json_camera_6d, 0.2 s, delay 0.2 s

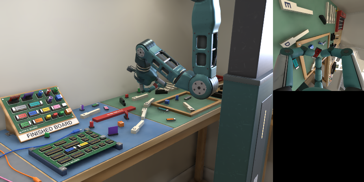R 97 -24 1409, 49 41 77, 76 -63 -14, 17, tips 0 -21 136, 13 7 136, -13 7 135. Base. Camera 469, 2 -96 -28
{"arm": {"position": [0.097, -0.024, 1.409], "rotation": [-0.428, -0.656, 0.621, 0.761, -0.632, -0.143], "gripper": 0.017, "thumb": [0.000, -0.021, 0.136], "index": [0.013, 0.007, 0.136], "middle": [-0.013, 0.007, 0.135]}, "base": [0.000, 0.000, 0.000]}

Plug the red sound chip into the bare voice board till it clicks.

{"arm": {"position": [0.036, -0.033, 1.371], "rotation": [-0.915, -0.350, 0.200, 0.369, -0.928, 0.062], "gripper": 0.013, "thumb": [0.000, -0.018, 0.135], "index": [0.013, 0.005, 0.136], "middle": [-0.013, 0.005, 0.135]}, "base": [0.000, 0.000, 0.000]}
